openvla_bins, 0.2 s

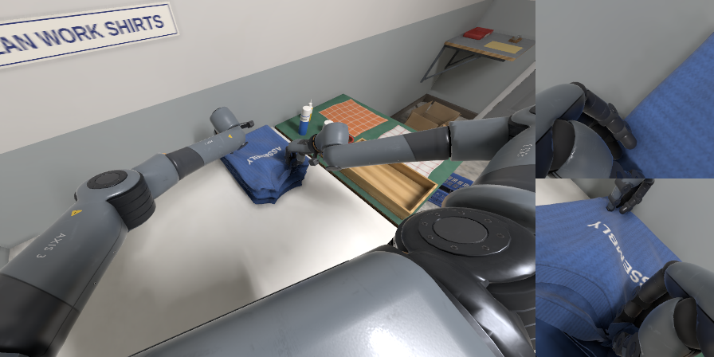R 101 -58 712, -4 58 81, -74 -56 37, 0, tips 16 44 121, 25 59 125, 6 59 125, -13 52 121. L -166 -133 776, 2 64 77, 47 67 -58, 22, tips 17 -27 124, 25 -66 125, 6 -66 125, -14 -66 121. Base. Head -20 53. Camera 624, 0 -61 -80

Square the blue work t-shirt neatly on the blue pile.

128 128 128 128 128 128 0 128 128 128 128 128 128 128 128 128 128 128 128 122 126 129 128 128 128 61 128 128 128 128 128 128 128 128 128 128 128 128 128 128 128 128 128
